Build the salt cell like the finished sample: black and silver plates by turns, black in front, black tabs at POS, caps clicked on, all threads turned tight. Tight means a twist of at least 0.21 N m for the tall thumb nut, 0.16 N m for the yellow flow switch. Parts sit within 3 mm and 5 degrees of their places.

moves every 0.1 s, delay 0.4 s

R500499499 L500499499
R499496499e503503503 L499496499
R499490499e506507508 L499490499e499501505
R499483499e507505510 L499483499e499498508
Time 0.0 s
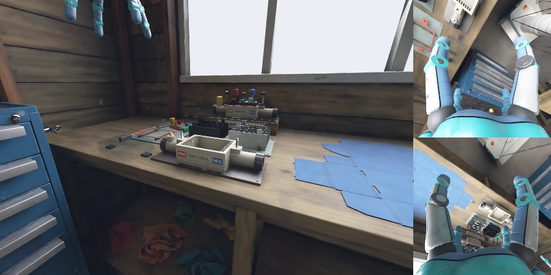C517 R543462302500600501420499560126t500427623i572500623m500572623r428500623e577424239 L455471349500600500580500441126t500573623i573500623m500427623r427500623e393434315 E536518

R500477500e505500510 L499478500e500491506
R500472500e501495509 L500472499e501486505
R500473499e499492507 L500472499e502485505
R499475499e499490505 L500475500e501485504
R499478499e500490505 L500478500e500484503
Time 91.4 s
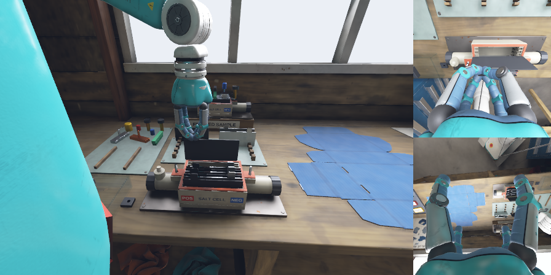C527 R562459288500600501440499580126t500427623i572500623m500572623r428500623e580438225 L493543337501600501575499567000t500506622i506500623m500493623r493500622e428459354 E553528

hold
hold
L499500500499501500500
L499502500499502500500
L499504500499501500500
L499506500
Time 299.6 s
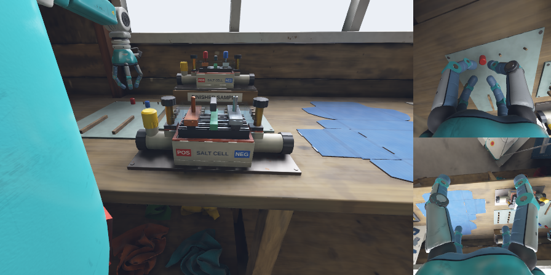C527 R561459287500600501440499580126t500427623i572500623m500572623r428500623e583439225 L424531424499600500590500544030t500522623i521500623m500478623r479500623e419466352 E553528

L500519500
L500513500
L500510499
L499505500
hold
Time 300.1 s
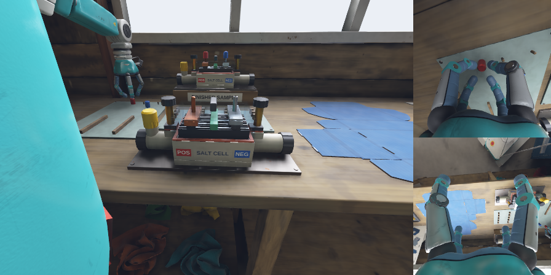C527 R561459287500600501440499580126t500427623i572500623m500572623r428500623e583439225 L424541423500600500589500545030t500522623i521500623m500478623r479500623e418470352 E553528

hold
L499499499t500499500m500501500r501500500
Lt500495500i495500500m500505500r505500500
hold
Lt500495500i495500500m500506500r505500500
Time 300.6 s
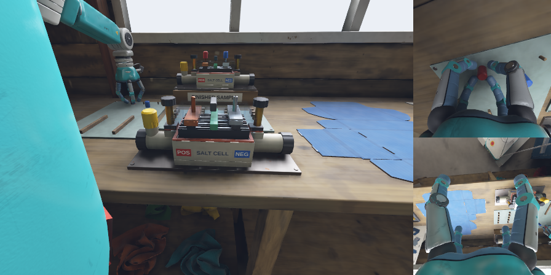C527 R561459287500600501440499580126t500427623i572500623m500572623r428500623e583439225 L424546423500600500589500545030t500522623i521500623m500478623r479500623e420473353 E553528

Lt500495500i495500500m500506500r505500500
Lt500495500i495500500m500506500r505500500
Lt500495500i495500500m500506500r505500500
Lt500500499i494500500m500501500r501500500
Lt500492496i490500495m500512494r511500495
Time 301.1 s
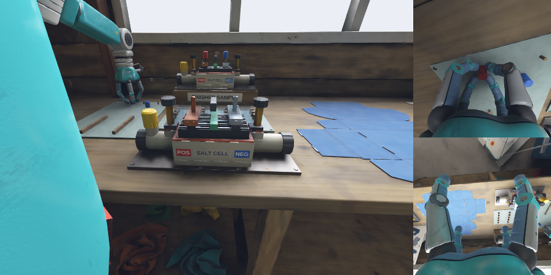C527 R561459287500600501440499580126t500427623i572500623m500572623r428500623e583439225 L424546423500600500589500545019t500516623i517500623m500484624r483500623e419473353 E553528

Lt500482489i476500484m500526482r525500484
Lt500474482i467500471m500536470r535500471
Lt500474481i466500470m500536469r535500469
Li467500472m500535470r535500471
Lr534500471
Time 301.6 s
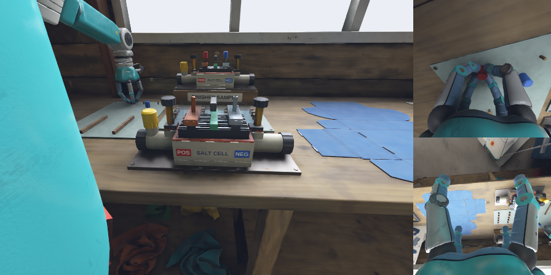C527 R561459287500600501440499580126t500427623i572500623m500572623r428500623e583439225 L424546423500600500589500545012t500513623i512500624m500487624r486500624e419473353 E553528

Lt500476482
hold
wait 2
L500499500
hold
hold
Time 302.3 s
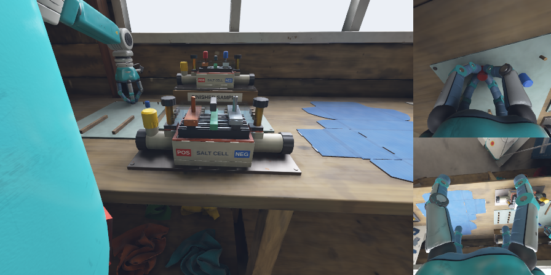C527 R561459287500600501440499580126t500427623i572500623m500572623r428500623e583439225 L424546423500600500589500545010t500512622i511500622m500488623r488500623e419473353 E553528

L499498499
L499492499
L501483498
L508475491500499500500
L516472481500498500500
L526476470500497500500
L535482461499496500500
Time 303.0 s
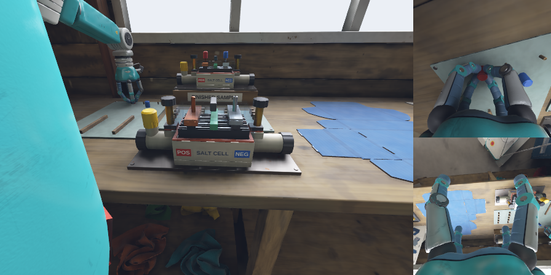C527 R561459287500600501440499580126t500427623i572500623m500572623r428500623e583439225 L424545423500600500589500545010t500512622i511500622m500488623r488500623e419473353 E553528

L539486458499496500500
L540486457499496500500
L539486456499495500500
L538486455500495500500
L537486454500496500500
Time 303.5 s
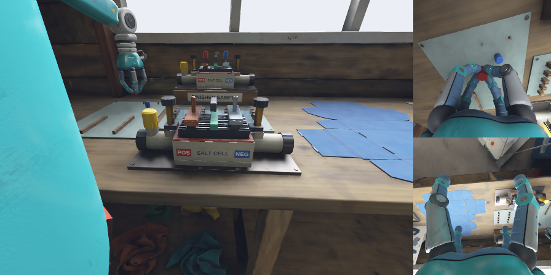C527 R561459287500600501440499580126t500427623i572500623m500572623r428500623e583439226 L435533411500600501587500549010t500511622i511500622m500488623r488500623e411456347 E553528

L535487454499496500500
L534487453499496500500
L533487453500496500500
L533487452500497500500
L532488451499497500500
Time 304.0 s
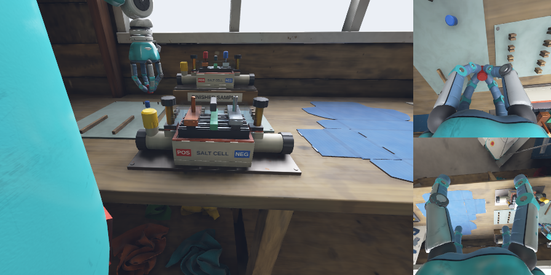C527 R561459287500600501440499580126t500427623i572500623m500572623r428500623e583439226 L456526387499600501583500556010t500511622i511500622m500488623r488500623e407445341 E553528

L531489451499496500500
L530489450500496500500
L529489452500497500500
L527489456500497500500t500476484i467500472m499535470e525524522
L523491464500497500500m499535470e529519519
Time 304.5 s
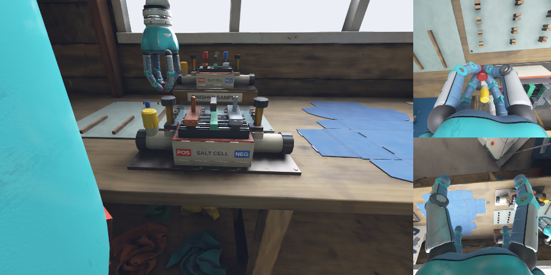C527 R561459287500600501440499580126t500427623i572500623m500572623r428500623e583439226 L475520361499600501579500561010t500511622i511500622m500488623r488500623e408445341 E553528

L518493471m499535469e526518516
L511495480499499500500t500476483m499535470e519513510
L506496489499499500500m499535470
L502498494m499535470
L501498498m499535470
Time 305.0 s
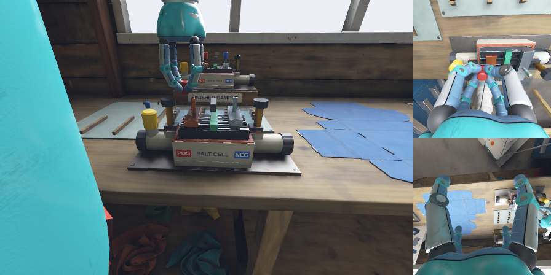C527 R561460287500600501440499580126t500427623i572500623m500572623r428500623e583439225 L490515337499600501575500566010t500512622i511500622m500488623r488500623e420457351 E553528

Lm499535470
Lm499535470
Lm499535470
Lm498535470r534500470
L499499499m498535470
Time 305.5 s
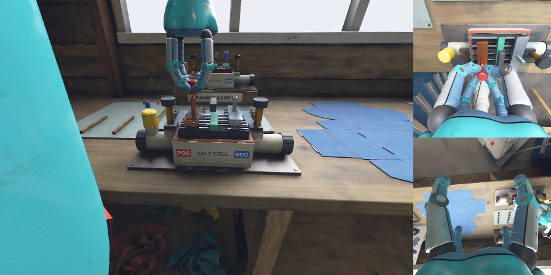C527 R561460287500600501440499580126t500427623i572500623m500572623r428500623e583439225 L494513331499600500574501567010t500512622i511500622m500488623r488500623e426460354 E553528

Lm498535470
Lm498535470r534500471
L499500501m498535470
L499501502500500499500m498535470
L499502501t499476483m498535470
L499503500t499476483m498535470
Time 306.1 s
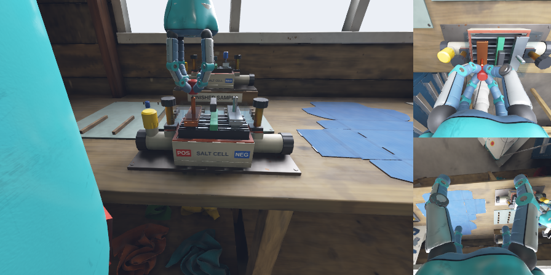C527 R561460287500600501440499580126t500427623i572500623m500572623r428500623e583439225 L494513331499600500574501567010t500512622i511500622m500488623r488500622e426460354 E553528

L499504499t499476483m498535470
L500505499t499476483m498535470
L500507500t499476483m498535470
L499508500t499476483m498535470
L499507499t499476483m498535470
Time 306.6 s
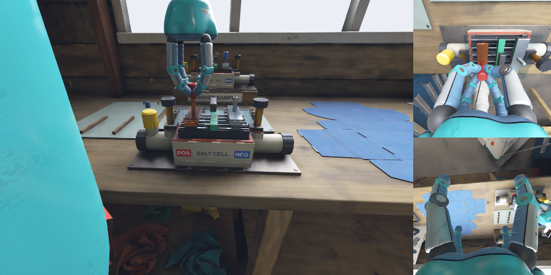C527 R561460287500600501440499580126t500427623i572500623m500572623r428500623e583439225 L493515331500600500574500567010t500512622i511500622m500488623r488500622e425460354 E553528

L500506499t499476483m498535470
L500505499t499476483m498535470
L500506500t499476483m498535470
L500505500t499476483i467500471m498535470
Lt499477483m498535470
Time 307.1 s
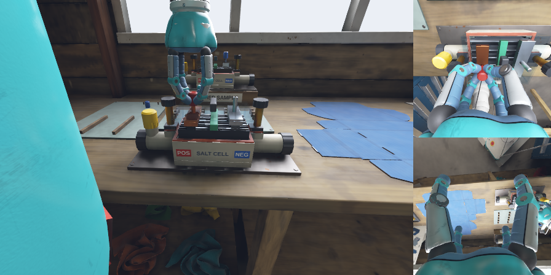C527 R561460287500600501440499580126t500427623i572500623m500572623r428500623e583439226 L493519331500600500575500567010t500512622i511500622m500488623r488500622e425463354 E553528

L500502500t499477483m498535470
L500500500t499477484m498535471
R500499500 L500500500t499477484i467500472m498535471
Lt499477484m498535471
Lm498535470
Lm498535470
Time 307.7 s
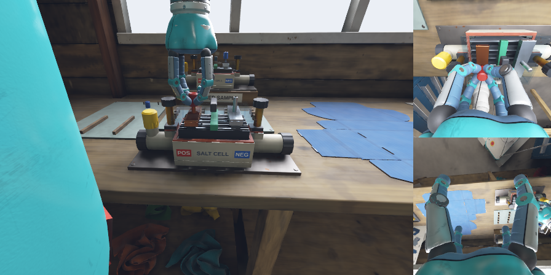C527 R561460287500600501440499580126t500427623i572500623m500572623r428500623e583439226 L493519331500600500574500567010t500512622i511500622m500488623r488500622e425463354 E553528

L500499500m498535470
Lm498535470
Lm498535470
Lm498535470
Lm498535470
Lm498535470
Lm498535470
Lm498535470
Lt499478485i468500473m498534472r533500473
Lt500489493i482500489m499518489r518500489
L500500499t500501500i499500500m500501500r501500500
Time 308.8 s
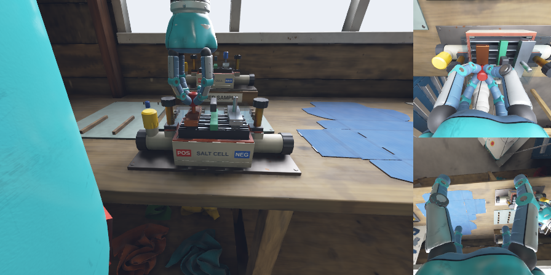C527 R561460287500600501440499580126t500427623i572500623m500572623r428500623e583439225 L493519331500600500574500567010t500512622i511500622m500488623r488500622e425463354 E553528

Lt500501500i501500500m500499500r499500500
Lt500502500i502500500m500498500r498500500
Lt500503499i503500499m500497499r497500499
Lt500505500i505500500m500495500r495500500
Li506500500m500494500
Lt500503501i504500501m500496500
L499493500
L499485500t500502500i501500500m500499500r498500500
L496479506t500502500i502500500m500498500r497500500
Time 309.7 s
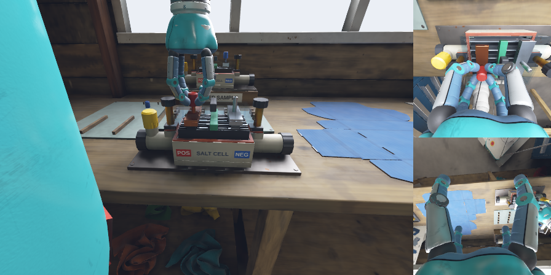C527 R561460287500600501440499580126t500427623i572500623m500572623r428500623e583439225 L494520331500600500574500567019t500517622i516500622m500484623r484500622e425463354 E553528

L492478515t500502500
L486486529
L479500543
L475508553
L474510556500500499500
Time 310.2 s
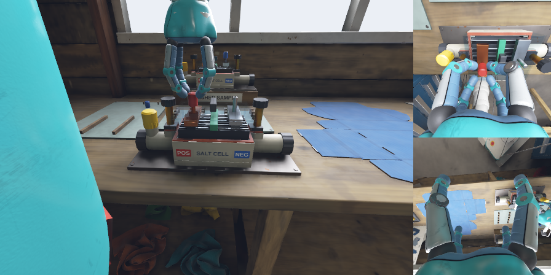C527 R561460287500600501440499580126t500427623i572500623m500572623r428500623e583439225 L493515332500600500575500567027t500520623i520500623m500480623r480500623e424460354 E553528

L473511557
L471512556
L469512554
L467513553
L465514551
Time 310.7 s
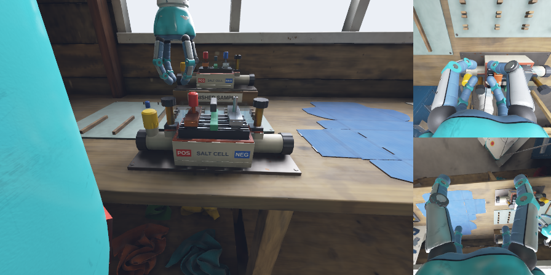C527 R561460287500600501440499580126t500427623i572500623m500572623r428500623e583439225 L481515360500600500574500567030t500522623i522500623m500478623r478500623e410448344 E553528

L463514549
L462514546
L461514543
L464513537
L469511530
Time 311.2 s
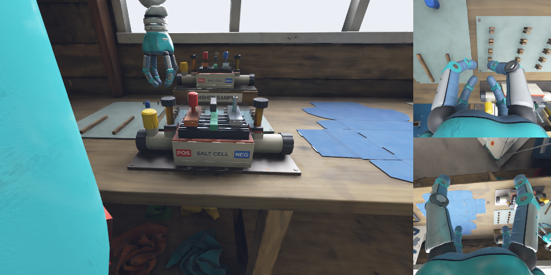C527 R561460287500600501440499580126t500427623i572500623m500572623r428500623e583439225 L465522386500600500574500567030t500522623i522500623m500478623r478500623e410449344 E553528

L478507521
L486504513
L493501506
L497500502
hold
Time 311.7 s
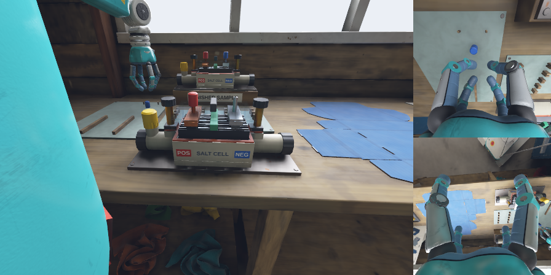C527 R561460287500600501440499580126t500427623i572500623m500572623r428500623e583439225 L446530408500600500575500567030t500522623i522500623m500478623r478500623e412457347 E553528

hold
L500499500
L500504500
L500511500
L499519500
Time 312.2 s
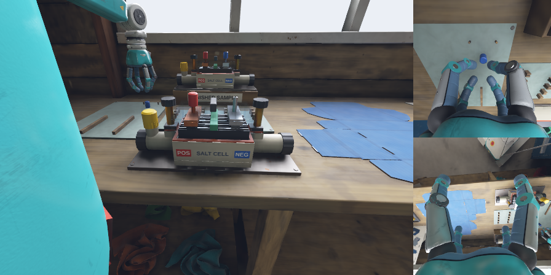C527 R561460287500600501440499580126t500427623i572500623m500572623r428500623e583439225 L442532412500600500575500567030t500522623i522500623m500478623r478500623e412460348 E553528

L500523500
L500521500
L499516500
L499511500
L500508500
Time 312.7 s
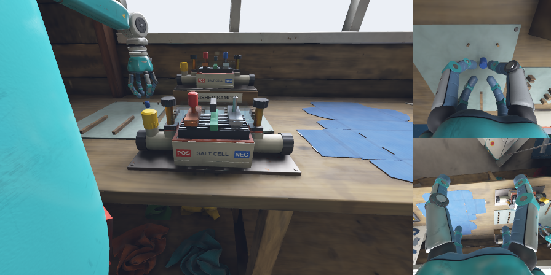C527 R561460287500600501440499580126t500427623i572500623m500572623r428500623e583439225 L442539412500600500575500567030t500522623i522500623m500478623r478500623e413464349 E553528

hold
hold
Lt500496500i496500500m500504500r504500500
L499499499i495500500
Lt500496500i495500500m500505500r504500500
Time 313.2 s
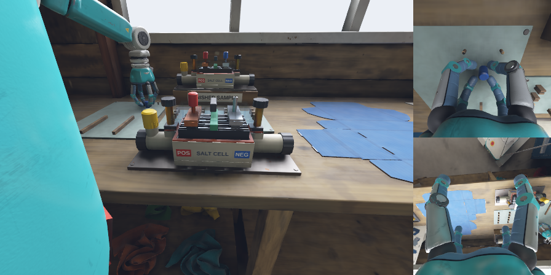C527 R561460287500600501440499580126t500427623i572500623m500572623r428500623e583439225 L442546413500600500575500567030t500522623i522500623m500478623r478500623e414467350 E553528

Lt500496500i495500500m500505500r505500500
Lt500496500i495500500m500505500
L500499500t500496500i494500500m500505500r505500500
Lt500496500i494500500m500505500r505500500
Lt500499500i498500499m500502499r502500499
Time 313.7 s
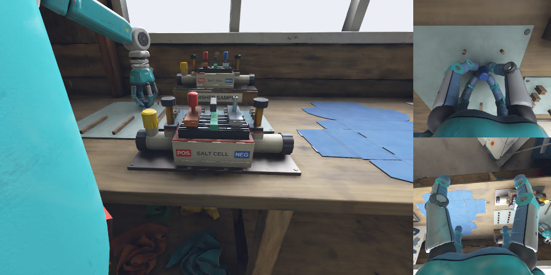C527 R561460287500600501440499580126t500427623i572500623m500572623r428500623e583439225 L442546412500600500575500567020t500517623i517500623m500483623r483500623e414467350 E553528

Lt500490494i484500490m500516490r516500491
Lt500480487i471500478m500529479r529500479
Lt500475481i465500469m500535470r535500470
Li467500472m500533473r534500472
Lt500477483
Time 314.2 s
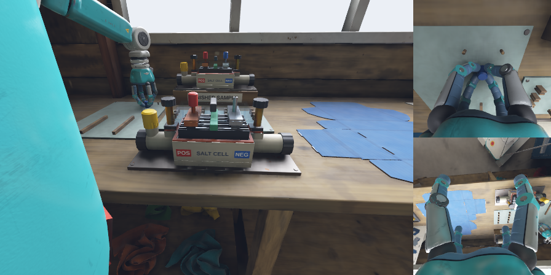C527 R561460287500600501440499580126t500427623i572500623m500572623r428500623e583439225 L442546413500600500575500567014t500514623i513500623m500487623r486500623e414467350 E553528

Lr533500473
hold
L500497499
L500490499
L502483496
L511480486
L522480475
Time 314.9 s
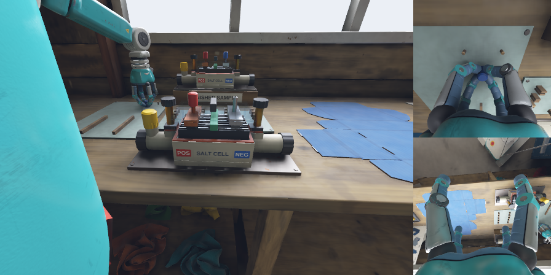C527 R561460287500600501440499580126t500427623i572500623m500572623r428500623e583439225 L442546413500600500575500567010t500512622i511500622m500488622r487500622e414467350 E553528

L531480464
L537481457
L539481455
L540481455
L540482455
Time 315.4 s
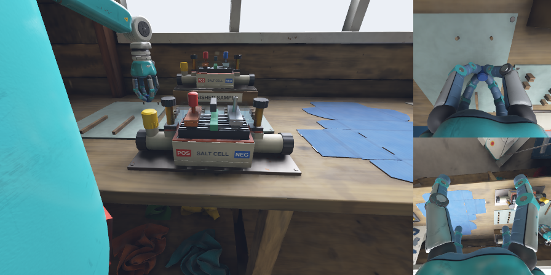C527 R561460287500600501440499580126t500427623i572500623m500572623r428500623e583439225 L449538405500600501575500567010t500512622i511500622m500488622r487500622e411458347 E553528

L540481455
L540481455
L540481455e513509510
L540482455e520514514
L540481455e525516516
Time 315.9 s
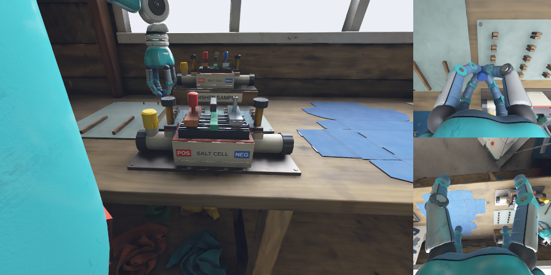C527 R561460287500600501440499580126t500427623i572500623m500572623r428500623e583439225 L468529383500600501575499567010t500512622i511500622m500488622r487500622e410452345 E553528

L540482455
L539481456
L538482458
L535484461
L528488467500500501500
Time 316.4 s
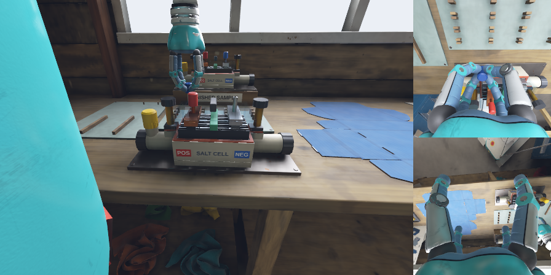C527 R561460287500600501440499580126t500427623i572500623m500572623r428500623e583439225 L491519358500600500575499567010t500512622i511500622m500488622r487500622e419458351 E553528

L520493476
L512500486
L505506493
L500505498
hold
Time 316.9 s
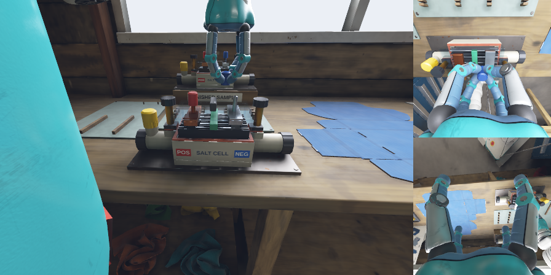C527 R561459287500600501440499580126t500427623i572500623m500572623r428500623e583439225 L511510335500600500575500567010t500512622i511500622m500488622r487500622e445467359 E553528

L499499500500500499500
L500499499
hold
hold
hold
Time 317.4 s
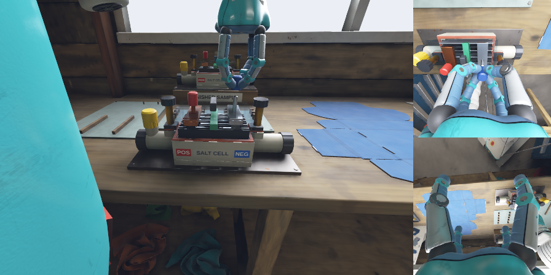C527 R561459287500600501440499580126t500427623i572500623m500572623r428500623e583439225 L513512333500600500574500567010t500512622i511500622m500488622r487500622e447469359 E553528

L499501499
L500503499
L500505499
L500506499
L499506499
L499505500
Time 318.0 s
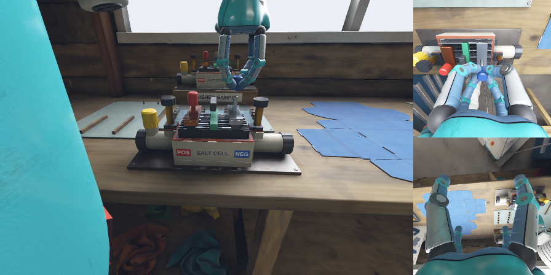C527 R561459287500600501440499580126t500427623i572500623m500572623r428500623e583439225 L514513332500600500574500567010t500512622i511500622m500488622r487500622e447469359 E553528

L499506500
L499510500
L499512500
L500510500
L500504499
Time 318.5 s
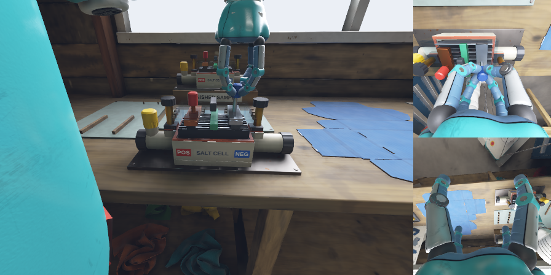C527 R561459287500600501440499580126t500427623i572500623m500572623r428500623e583439225 L514516332501600500574500567010t500512622i511500622m500488622r487500622e447471359 E553528

L500506499i468500474
hold
hold
L500503499
L500500499
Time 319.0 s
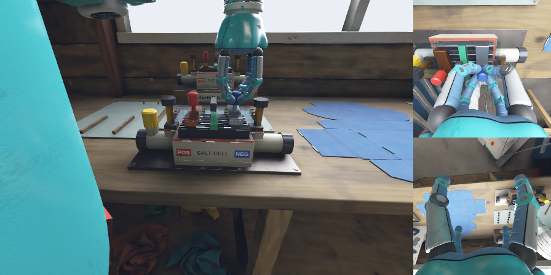C527 R561459287500600501440499580126t500427623i572500623m500572623r428500623e583439226 L514520333501600500574499567010t500512621i511500622m500488621r487500622e447472359 E553528

hold
L500500500
hold
hold
L500499500
hold
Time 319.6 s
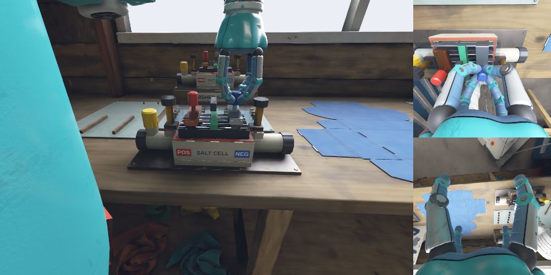C527 R561459287500600501440499580126t500427623i572500623m500572623r428500623e583439225 L514519332500600500574500567010t500512621i511500622m500488621r487500622e447472359 E553528

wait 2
Lt500485491i478500486m499522486r522500486
L500500500t500497498i496500498m500504498r504500498
Lt500501500i501500500m500499500r499500500
Lt500502500i502500500m500498500r498500500
Lt500503500i503500500m500498500r497500500
L500500499
Lm500499500
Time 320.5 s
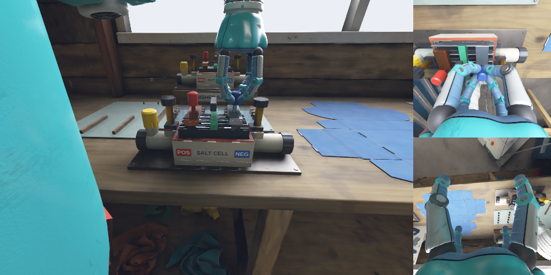C527 R561459287500600501440499580126t500427623i572500623m500572623r428500623e583439225 L514519332500600500574500567013t500513622i512500622m500487622r486500622e447472359 E553528

hold
L499496499m500499499
L499490499
L500481499i501500500m500499500
L500470497t500502501i503500500m500498501r499500500
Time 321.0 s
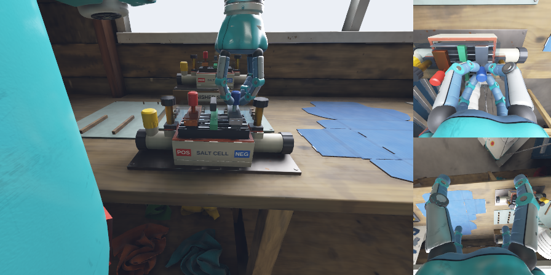C527 R561459287500600501440499580126t500427623i572500623m500572623r428500623e583439225 L514520332500600500574500567019t500516622i515500622m500484622r483500622e447472359 E553528

L501462491t500508501i509500500m500492501r492500500
Re500499500 L503458482t500517501i517500501m500484501r484500501e515479499
L505458474t500523501i523500501m500477501r477500501e521474498
L506460471t500526500i527500500m500473500r473500500e522469496
L505464472t500527500i528500500m500471500r471500500e520471495
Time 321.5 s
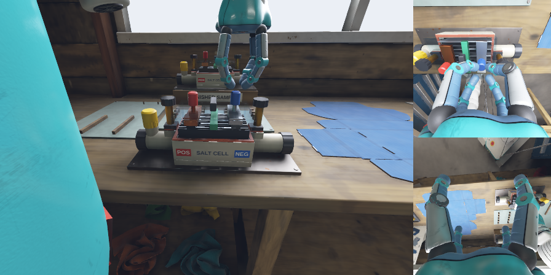C527 R561459287500600501440499580126t500427623i572500623m500572623r428500623e583439225 L514510331501600500574500567021t500517622i517500622m500482622r482500622e448469359 E553528

L504470476t500527500i529500500m500471500r471500500e519477494
L503478482t500524500i525500500m500475500r475500500e515485495
L502485488t500514499i516500499m500484499r484500499e509488496
L501491493t500506499e504493498
Le501496499
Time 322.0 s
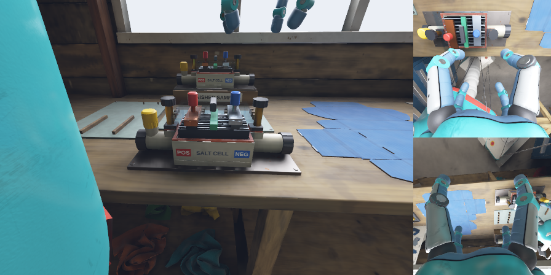C527 R561459287500600501440499580126t500427623i572500623m500572623r428500623e583438225 L517489318501600500575500567092t500554624i552500624m500448624r448500624e458455358 E553528

hold
hold
hold
hold
hold
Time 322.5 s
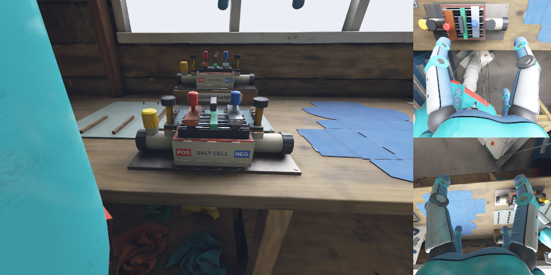C527 R561459287500600501440499580126t500427623i572500623m500572623r428500623e583438225 L518484313500600500574500567126t500573623i572500623m500428623r427500623e462449356 E553528

hold
hold
hold
hold
hold
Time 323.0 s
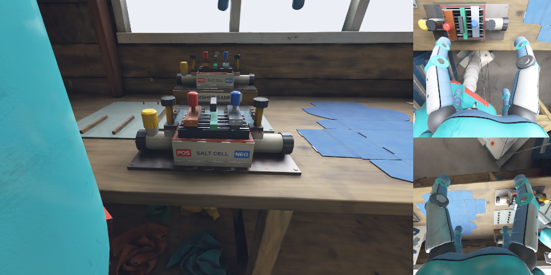C527 R561460287500600501440499580126t500427623i572500623m500572623r428500623e583438225 L518484313500600500574500567126t500573623i572500623m500428623r427500623e462449356 E553528

hold
hold
hold
hold
hold
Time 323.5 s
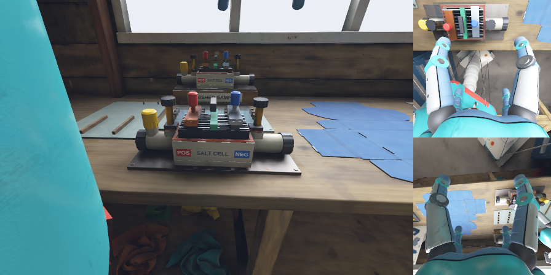C527 R561460287500600501440499580126t500427623i572500623m500572623r428500623e583438225 L518484313500600500574500567126t500573623i572500623m500428623r427500623e462449356 E553528

done
